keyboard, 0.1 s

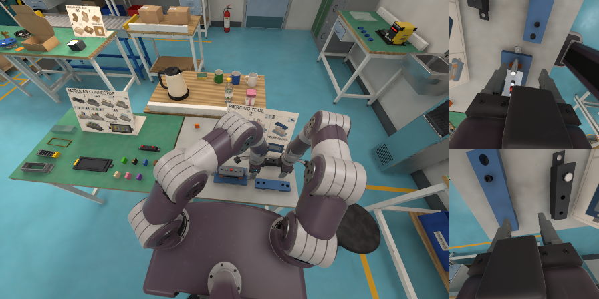R 318 818 381, 0 100 -1, 10 1 99, 58. L 144 762 357, 1 100 1, -10 1 -100, 68. Base. Camera 913, 0 84 54, 100 0 0

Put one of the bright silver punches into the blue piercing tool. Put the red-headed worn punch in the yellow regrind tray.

R> a9 f1 w18 x32 L> a20 f2 w6 x40
